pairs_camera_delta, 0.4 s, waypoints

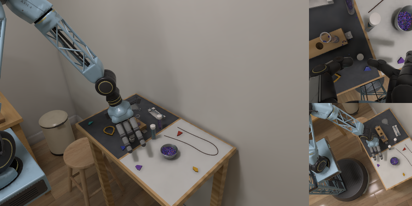R -109 134 1094, 30 78 55, 32 47 -83, 36, tips 0 -31 158, 30 125 157, 0 28 160, -30 125 157. Base. Camera 766, -5 -83 -55

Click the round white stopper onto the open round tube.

position x=+6 y=+38 z=+23 rotation rx=+0.4 ry=-0.8 rz=+0.1 grip=+1 thumb thumb_x=+0 thumb_y=+0 thumb_z=+0 index index_x=+0 index_y=+0 index_z=+0 middle middle_x=+0 middle_y=+0 middle_z=+0 ring ring_x=+0 ring_y=+0 ring_z=+0 | base forward=+0 left=+0 turn_left=+0.0
